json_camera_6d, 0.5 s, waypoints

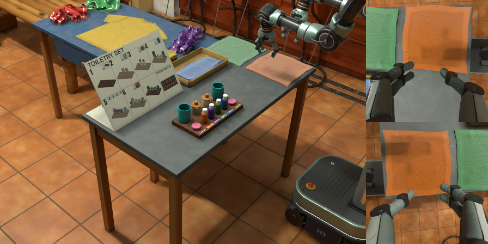R 546 -429 2229, -29 86 42, -73 -48 49, 51, tips 0 -35 145, 12 34 147, -12 34 146. L 403 -336 2103, 15 58 80, 73 48 -49, 52, tips 0 35 145, 12 -34 146, -12 -34 146. Base. Camera 1117, 1 -80 -60
{"right": {"position": [0.546, -0.429, 2.229], "rotation": [-0.618, 0.161, -0.769, -0.730, -0.482, 0.485], "gripper": 0.051, "thumb": [0.000, -0.035, 0.145], "index": [0.012, 0.034, 0.147], "middle": [-0.012, 0.034, 0.146]}, "left": {"position": [0.403, -0.336, 2.103], "rotation": [0.664, -0.660, 0.352, 0.732, 0.476, -0.487], "gripper": 0.052, "thumb": [0.000, 0.035, 0.145], "index": [0.012, -0.034, 0.146], "middle": [-0.012, -0.034, 0.146]}, "base": [0.000, 0.000, 0.000]}

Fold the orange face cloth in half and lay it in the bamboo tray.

{"right": {"position": [0.542, -0.428, 2.228], "rotation": [-0.619, 0.165, -0.768, -0.730, -0.481, 0.485], "gripper": 0.052, "thumb": [0.000, -0.035, 0.145], "index": [0.012, 0.034, 0.147], "middle": [-0.012, 0.034, 0.146]}, "left": {"position": [0.399, -0.334, 2.103], "rotation": [0.663, -0.662, 0.350, 0.732, 0.476, -0.487], "gripper": 0.052, "thumb": [0.000, 0.035, 0.145], "index": [0.012, -0.034, 0.146], "middle": [-0.012, -0.034, 0.146]}, "base": [-0.007, -0.010, 0.000]}
